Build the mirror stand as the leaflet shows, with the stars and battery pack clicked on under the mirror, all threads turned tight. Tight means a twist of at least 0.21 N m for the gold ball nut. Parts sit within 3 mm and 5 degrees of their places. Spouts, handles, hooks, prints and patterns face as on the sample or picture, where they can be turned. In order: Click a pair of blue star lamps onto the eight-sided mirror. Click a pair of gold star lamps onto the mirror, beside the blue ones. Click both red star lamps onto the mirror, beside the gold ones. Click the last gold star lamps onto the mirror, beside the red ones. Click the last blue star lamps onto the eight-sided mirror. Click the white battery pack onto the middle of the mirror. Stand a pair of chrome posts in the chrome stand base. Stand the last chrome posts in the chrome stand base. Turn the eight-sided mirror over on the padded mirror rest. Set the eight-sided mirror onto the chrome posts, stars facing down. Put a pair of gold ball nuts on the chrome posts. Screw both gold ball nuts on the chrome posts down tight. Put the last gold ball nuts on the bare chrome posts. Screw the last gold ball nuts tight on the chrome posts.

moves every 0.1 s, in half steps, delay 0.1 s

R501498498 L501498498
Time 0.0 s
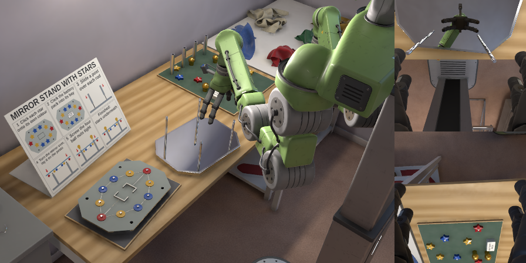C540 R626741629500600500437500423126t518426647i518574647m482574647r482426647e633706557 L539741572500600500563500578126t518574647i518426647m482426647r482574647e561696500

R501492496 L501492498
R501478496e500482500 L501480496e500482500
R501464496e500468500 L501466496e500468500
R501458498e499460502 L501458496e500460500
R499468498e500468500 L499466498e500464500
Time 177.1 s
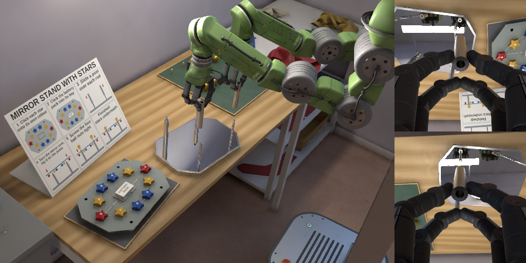C540 R549724586500600501438500421010t517487646i518513646m482505644r482494644e622687597 L519723553499600500438500421011t518513646i518486646m482495642r482506643e591685535

Ri503478490
Ri502478490
Ri502478490
Ri502478490
Ri502478490
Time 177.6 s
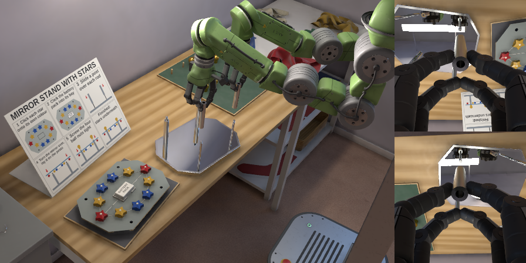C540 R549724586500600501438500421010t517487646i518513646m482505644r482494644e622688597 L520724555499600501439500421011t518513646i518486646m482495642r482506643e591687536

Ri502478490 L506498502
Ri502478490 L507496504
Ri502478490
Ri502478490
Ri502478490
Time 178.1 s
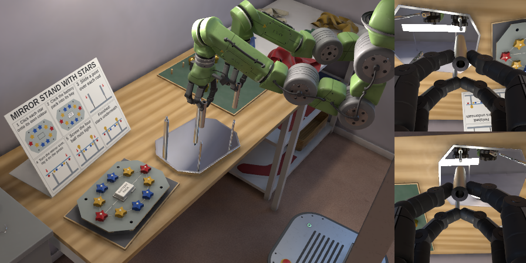C540 R549724586500600501438500421010t517487646i518513646m482505644r482494644e622688597 L520724555499600501439500421011t518513646i518486646m482495642r482506643e592686536

Ri502478490
R504500499i502478490 L504500499
R505510497i502478490 L505512497
R507524496501500498500i502478490e502510501 L507524496
R509536496499500498500i502478490e508510500 L508536494501500502500
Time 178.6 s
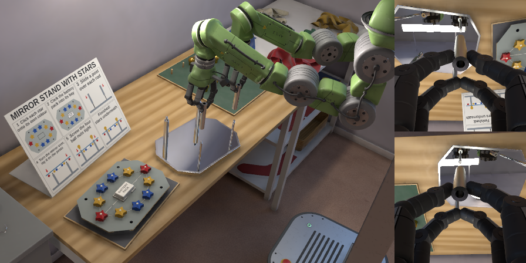C540 R550726585500600501438501422010t517487646i518513646m482505644r482494644e622688597 L521726555499600501438500421011t518513646i518486646m482495642r482506643e592687536

R509542496t501516493i501478490e508516500 L509542492e505524497
R507538498i501478490 L507540496
R504528499i501478490 L504528499
R504522501i501478490 L504522499
R502516501t500515493i501478490 L504516501
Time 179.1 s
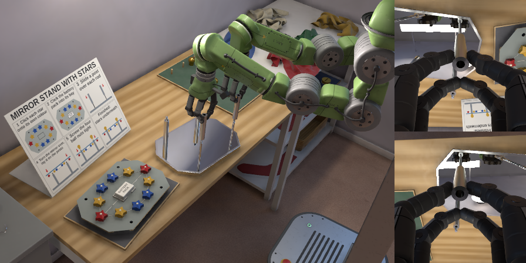C540 R551736585501600500438501422010t518487646i518514646m482505644r482494644e624694597 L522736554498600501438500421011t518513646i518486646m482495642r482506643e595695535

R504514501i501478490e498502501 L504512501e496520501
R504510501i501478490 L504512501
R504508501i501478490 L502508501
R504504501i501478490 L502504501
R504502499i501478490
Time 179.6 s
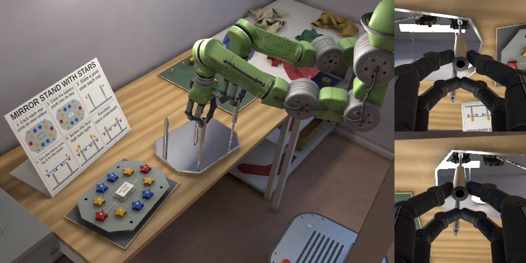C540 R551739585501600500438501421010t518487646i518514646m482505644r482494644e624695597 L521739554498600501438500421011t518513646i518486646m482495642r482506643e595698535

Ri501478490
Ri501478490
Ri502478490
R502502501i502478490 L504502501
R502516501i502478490 L504516501
R504532501i502478490 L504534499
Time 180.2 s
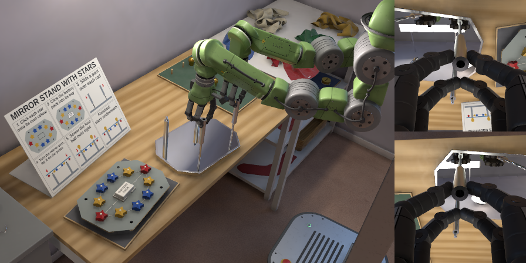C540 R551740585501600500438501422010t518487646i518514646m482505644r482494644e624695597 L522740554498600501438500421011t518513646i518486646m482495642r482506643e595699535

R506556502i502478490 L502552499
R502568501i502478490 L502568501
R502574501i502478490 L503574503
R502570501i502478490 L504570501
R504560501i502478490 L504558501
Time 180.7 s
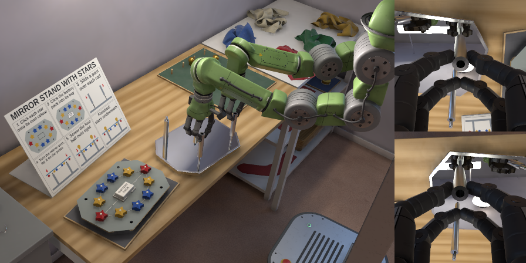C540 R550757585501600500438501421010t518487646i518514646m482505644r482494644e625703597 L522757554498600501438500421011t518513646i518486646m482495642r482506643e596707534

R504546499i502478490 L502546499
R504530499i502478490 L502530501
R504518499i502478490 L504518499
R504508501i502478490 L504508499
Rt500511496i501484494m500490495r500510495 Lt500489495i500515494m500509496r500491496
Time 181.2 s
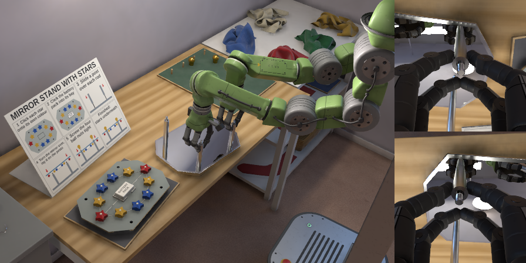C540 R551767585501600500438501421010t518487646i518513646m482505644r482494644e626707598 L522767554498600501438500421011t518513646i518486646m482495642r482506643e597713534

Rt500503499i500495499m500497499r500503499 Lt500497499i500505499m500503499r500497499
Rt500499500i500501500m500501500r500499500 L502500501t500501500i500499500m500499500r500501500
Rt500499500m500501500r500499500 Lt500501500i500499500m500499500r500501500
Rt500498500i500502500m500502500r500498500 Lt500502500i500498500m500498500r500502500
Rt500498500i500502500m500502500r500498500 Lt500502500i500498500m500498500r500502500
Rt500493500i500506500m500509501r500491501 Lt500506500i500494500m500491501r500507501
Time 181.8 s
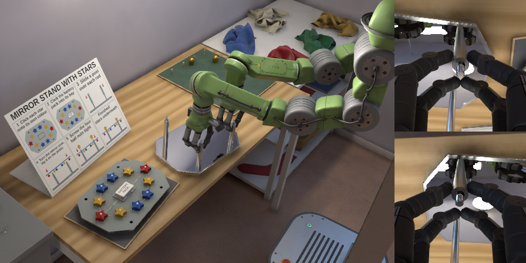C540 R551767585501600500438501421015t518484646i518516646m482507644r482492644e627707598 L522767554498600501438500421016t518515646i518484646m482493643r482508643e597713534

Ri500506500m500512502r500489502 Lm500489502r500510502
Rt500496500i500504500m500511502r500489502 Lm500489502r500510502
Ri500502500m500507501 Lm500492502r500507502
R502494501m500504501r500496501 L502494501t500501500r500505501
R502480501 L502482501m500497501r500503501
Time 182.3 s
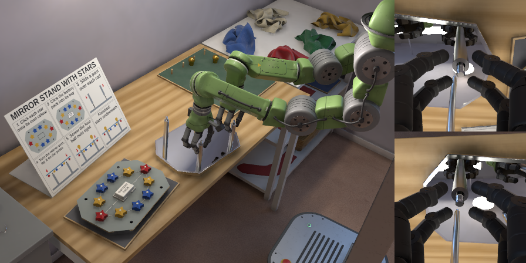C540 R551767585501600500438501421027t518478646i518521647m482519646r482481646e627707598 L522767554498600501438500421027t518521646i518478646m482481645r482519645e597713534

R502460501r500498500 L502464501m500498501
R502434501m500501500 L500440500
R504418499500496500500m500499500r500501500 L497420503500498500500t500498500i500502500m500501500r500499500
R508418502501486502500t500504499i500493498m500493498r500508498 L488406507500496500500t500496499i500506498m500506498r500494498
R511430505505472505500t500502500i500498500m500499500r500502500 L479396509499494498500t500498500i500502500m500502500r500498500
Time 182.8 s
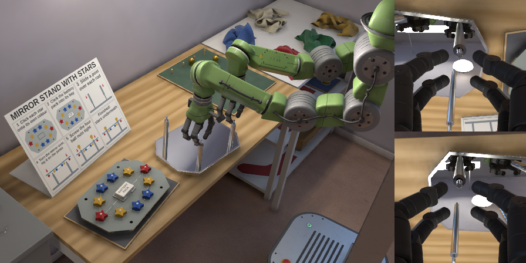C540 R551752585500600500440500420027t518478646i518522647m482521647r482479646e626702597 L521753554498600501439500421026t518521646i518479646m482479646r482521646e594705535

R517454507507454510500t500506499i500492498m500492498r500507498 L474390511499492498500t500496499i500507498m500507498r500493498
R521478508509440511500t500500501i500502501m500502501r500497501 L472390511499492498500t500490497i500514496m500514496r500486496
R524494509513430512500i500502501 L472394511499494498500t500501501i500498501m500498501r500502501
R524498509518426511500 L476404510499494498500
R526502510523424508500e523512498 L483430508500494500500e477426508
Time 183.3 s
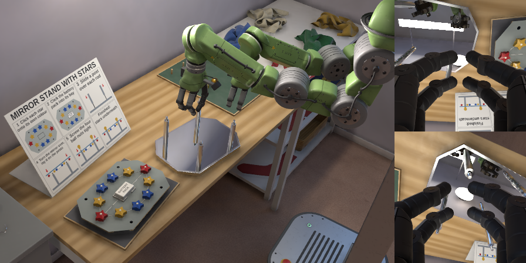C540 R554744586490599505479503402020t518481647i518518646m482518646r482482646e633704598 L513727556500600500444500417008t518513645i518489644m482489644r482511644e585689537

R523502507523432507500 L491456504
R515502504515458506500 L498478501t500501500
L502494501500500500500
hold
hold
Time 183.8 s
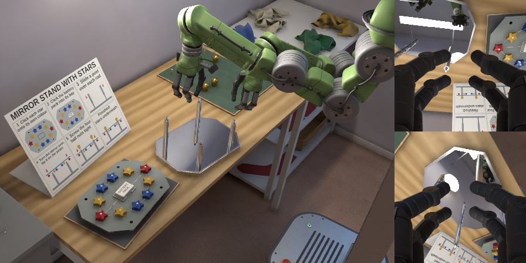C540 R558744588480597512525517405023t518481647i518520647m482519647r482480646e642708597 L511717557500600500446500416024t518520647i518480646m482480647r482520646e582678538

hold
R506498502502496499500
R513500504513470499500
R523502507525442501500
R526504510534430499500
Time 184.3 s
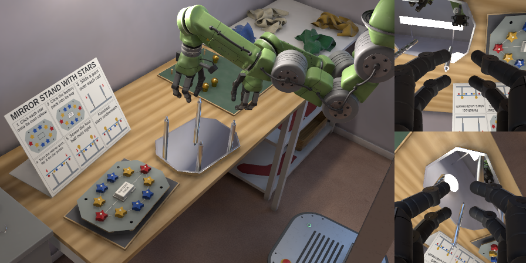C540 R559744589479597514533521408023t518481647i518520647m482519647r482480646e643708597 L510717557500600500446500416024t518520647i518480646m482480647r482520646e582678538

R526504511537430496500
R526506511538432490500
R524508511539432486500
R523508513540434484500
R525508513541436480500
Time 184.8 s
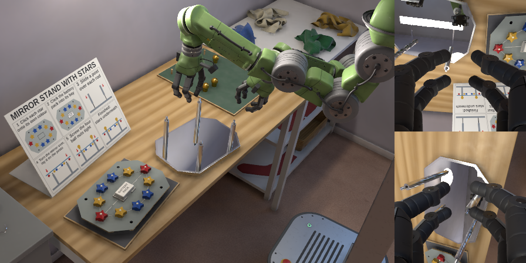C540 R565746592471591529581540457023t518481647i518520647m482519647r482480646e653710597 L510717557500600500446500416024t518520647i518480646m482480647r482520646e582678538

R525506513542438477500
R525506515543440473500
R523508515542442468500
R521508512541444464500
R522506510541446460500
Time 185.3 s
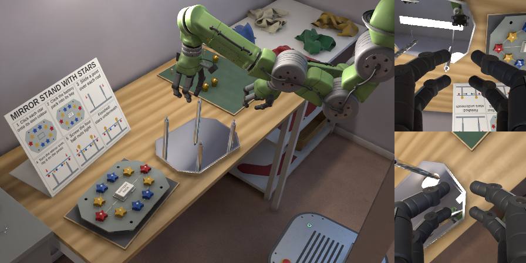C540 R570748596470583546595522523023t518481647i518520647m482519647r482480646e660709597 L510717557500600500446500416024t518520647i518480646m482480647r482520646e582678538

R523502508540448455500
R521502506536448452500
R519500505535450450500
R521500506534452447500
R522498504531454442500
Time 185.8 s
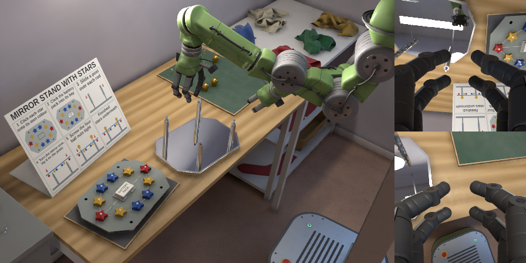C540 R575749599477576561571470564023t518481647i518520647m482519647r482480647e659704595 L510717557500600500446500416024t518520647i518480646m482480647r482520646e582678538

R520496504528456439500
R518494503524458438500
R516494501519462441500e475482485
R516498496513468446500e477494485
R510504493508480465500e480502488
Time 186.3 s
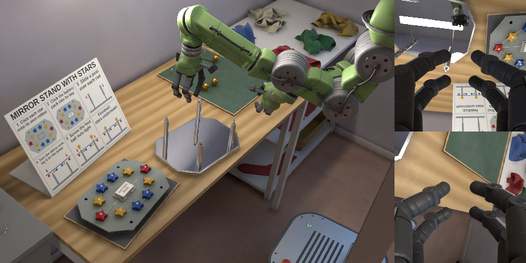C540 R581748600491568573507428569023t518481647i518520647m482519647r482480647e654697590 L510717557500600500446500416024t518520647i518480646m482480647r482520646e582678538

R504510493504492485500e486506490
R502508494501498496500
hold
hold
hold
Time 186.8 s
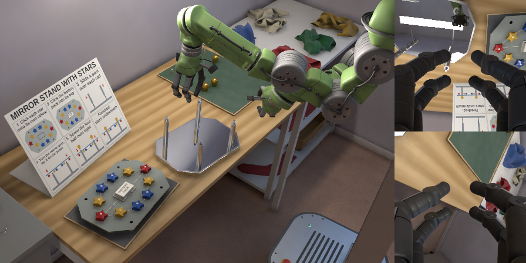C540 R581750598494567574494426567023t518481647i518520647m482519647r482480647e652698589 L510717557500600500446500416024t518520647i518480646m482480647r482520646e582678538

R504496501 L504494499
R502484501e498486499 L504484499e498484499
R502468501e498470499 L504468501e498470501
R502454501e498458499 L504452501e496458501
R504450501e500456500 L504450501e496454501
R504452501e498456499 L504452501e496454501
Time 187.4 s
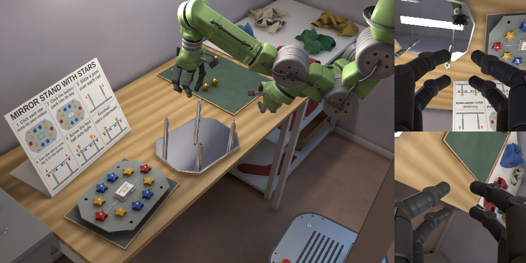C540 R581743598494567574494426567023t518481647i518520647m482519647r482480647e652692589 L511711557500600500446500416024t518520647i518480646m482480647r482520646e582672538

R504456501e498456499 L504454501e498456501
R504454501e498454499 L502452501e498454501
R502454501e498454499 L502452499e498454501
R502456501e498456499 L504454499e498456501
R504460501e498460499 L504460501e498462501
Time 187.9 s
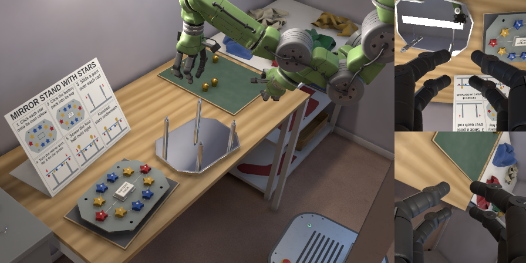C540 R581731598494567574494426567023t518481647i518520647m482519647r482480647e652680589 L510698557500600500446500416024t518520647i518480646m482480647r482520646e582660538

R504470501e498468499 L504472501e500470500
Re496482499 L504486501e500484500
Le499496502
hold
hold
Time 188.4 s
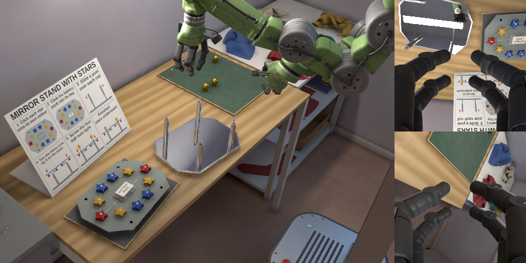C540 R581725598494567574494426567023t518481647i518520647m482519647r482480647e652673589 L511693557500600500446500416024t518520647i518480646m482480647r482520646e582653538

hold
hold
B501503501
B503508503
B506515505
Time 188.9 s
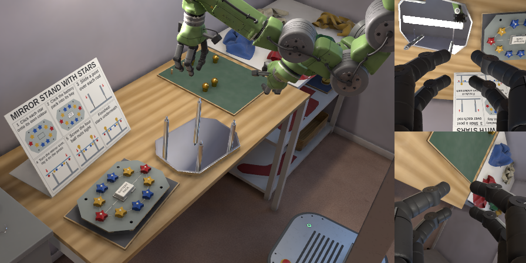C540 R581725598494567574494426567023t518481647i518520647m482519647r482480647e652673589 L510692557500600500446500416024t518520647i518480646m482480647r482520646e582653538

B508521507
B510527509
B513532510
B515537512
B516541514
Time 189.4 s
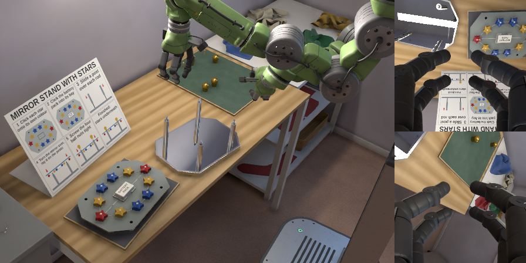C540 R568725586491567574492426566023t518481647i518520647m482519647r482480647e641673580 L498692543500600500449500414024t518520647i518480646m482480647r482520646e572653528

B517546516
B519550516
B520553517
B521555519
B522558520
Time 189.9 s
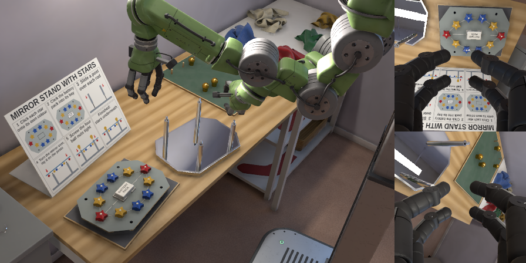C540 R544725562487567573488426566023t518481647i518520647m482519647r482480647e618673562 L477692515500600500454500411024t518520647i518480646m482480647r482520646e552653505

B523560520
B523561520
B523560520
B523561520
B523560520
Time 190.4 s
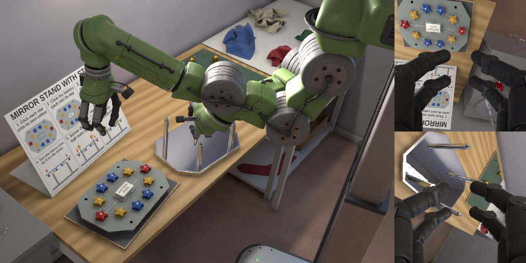C540 R513725528481567572483426565023t518481647i518520647m482519647r482480647e585673531 L451693475500600500462500408024t518520647i518480646m482480647r482520646e525653469

B522559520
B522556519
B521554518
B519550517
B517547515
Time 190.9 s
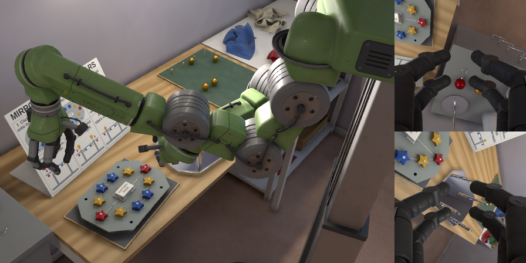C540 R492725499476567571479426563023t518481647i518520647m482519647r482480647e566673510 L433693443500600500468500405024t518520647i518480646m482480647r482520646e509653445

B516542514
B515538513
B513532511
B511527509
B509522507
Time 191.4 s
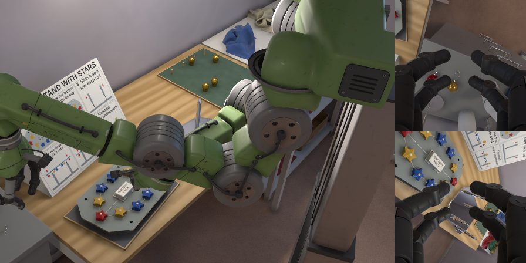C540 R478725477473567569476426562023t518481647i518520647m482519647r482480647e550673490 L421693418500600500472500404024t518520647i518480646m482480647r482520646e496653422

B506516505
B504510503
hold
hold
hold
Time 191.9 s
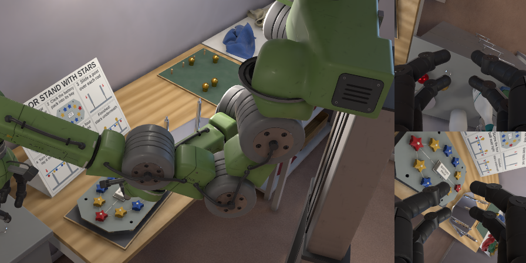C540 R474725471472567569475426562023t518481647i518520647m482519647r482480647e545673484 L418692411500600500474500404024t518520647i518480646m482480647r482520646e492653414

hold
hold
hold
hold
hold
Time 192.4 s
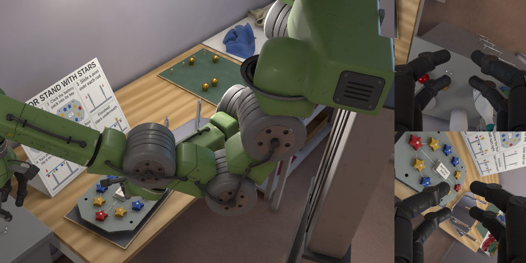C540 R474725471472567569475426562023t518481647i518520647m482519647r482480647e544673483 L418692411500600500474500404024t518520647i518480646m482480647r482520646e492653414

hold
hold
R503516503 L516506509
R502538501 L529516516
R504572501 L551532527
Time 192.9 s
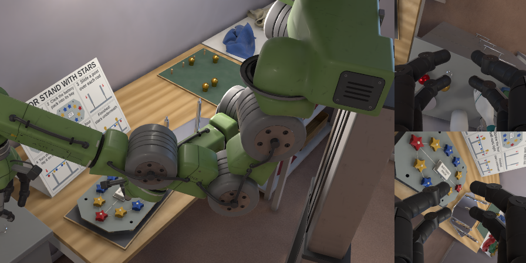C540 R474729471472567569475426562023t518481647i518520647m482519647r482480647e544675483 L421694413500600500474500404024t518520647i518480646m482480647r482520646e495655415

R503598503 L570546539
R505616504e497528497 L584556547e572564516
R505620504 L590558550
R503620503 L592562551
R501610502 L588562550
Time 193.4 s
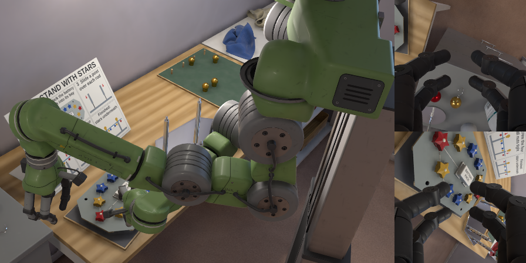C540 R474759472473566570475425561023t518481647i518520647m482519647r482480647e540685479 L442709424499600500474500404024t518520647i518480646m482480647r482520646e515671419

R502586501 L581566546
R502554501 L568566538
R502526501 L543556525
L518540511
L505520504
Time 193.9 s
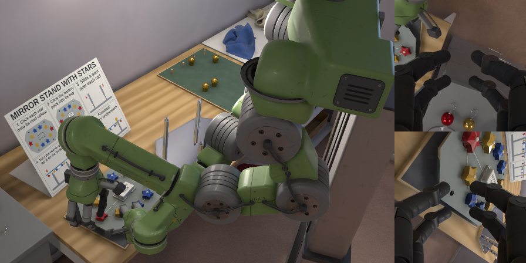C540 R474772472472566569475425562023t518481647i518520647m482519647r482480647e537690476 L456723432500600500474500404024t518520647i518480646m482480647r482520646e528682419

L501506502
hold
hold
R506514502500498500500
R508532502
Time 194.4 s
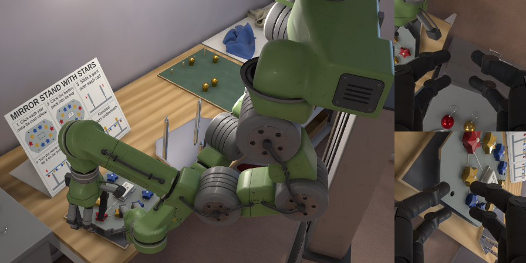C540 R474773472472567569475426562023t518481647i518520647m482519647r482480647e537690476 L455725432500600500474500404024t518520647i518480646m482480647r482520646e529683419

R507544506498496499500
R504546509498494501500
R499534518
R493518525
R492506529
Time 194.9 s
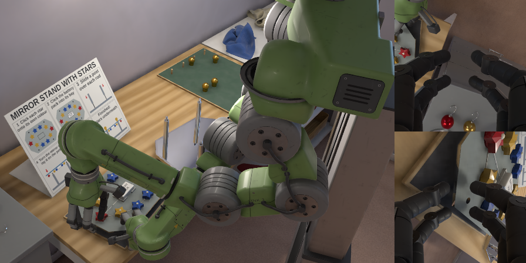C540 R474783474470567568473426561023t518481647i518520647m482519647r482480647e536693475 L455725432500600500474500404024t518520647i518480646m482480647r482520646e528683419

R492500527
R496496515
R500498506
hold
Rt500501500i500498500m500497500r500503500
Ri500496500m500495500r500505500
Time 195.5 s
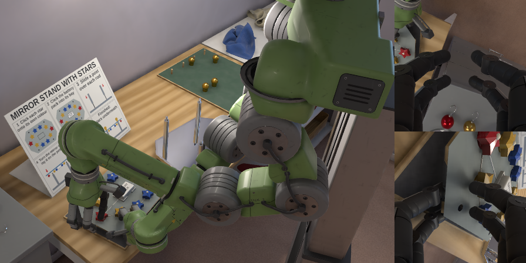C540 R472783479470567567473426562022t518480647i518519646m482519647r482480647e536694479 L455725432500600500474500404024t518520647i518480646m482480647r482520646e529683419

R502498501500500500500i500495500m500495500
R502498501i500495500m500495500r500505500
Ri500495500m500495500r500505500
Ri500495500m500495500r500505500
Ri500495500m500494500r500501500
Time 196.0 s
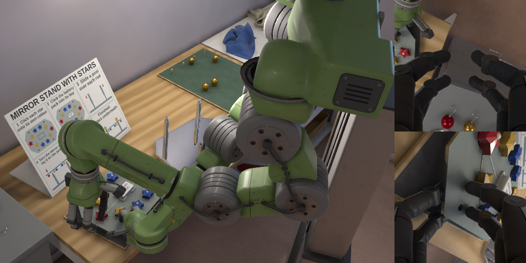C540 R473783479470567568473426561016t518481647i518513646m482513647r482486647e536694479 L455725432500600500474500404024t518520647i518480646m482480647r482520646e529683419

Rt500502499i500499499m500498499r500502499
Rt500520492i500475487m500474486r500526486
Rt500536479i500456466m500455464r500547465
Rt500544467i500447446m500446444r500555445
Rt500543468i500448447m500447446
Rt500541469i500449449m500448447
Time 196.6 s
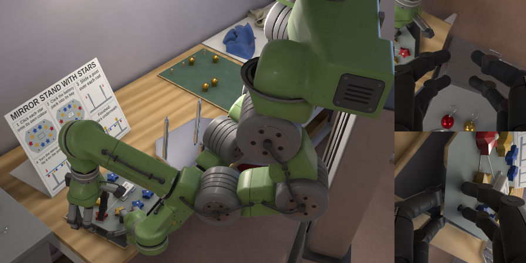C540 R472782479468564570474423558006t518485645i518507643m482508644r482489646e536694477 L456725432500600500474500404024t518520647i518480646m482480647r482520646e528683419

Rt500541470i500451453m500449451
Ri500452457m500451454r500554445
R501506502i500454460m500452457r500554444e502492513
R499492504e510494522
R498472506485502496500t500542469i500455463m500453459r500555443e525498538 Le500500500
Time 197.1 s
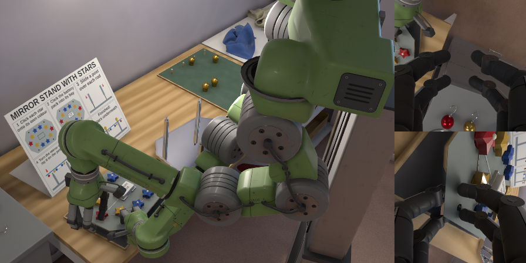C540 R473780479468563571474422557003t518485645i518504641m482505642r482488647e535692476 L455725432500600500474500404024t518520647i518480646m482480647r482520646e529683419

R497448510483502493500
R498428516481500493500
R496418522479500494500
R492414527477502493500t501539471i500457461m500453457r500554442
R489414530477502493500
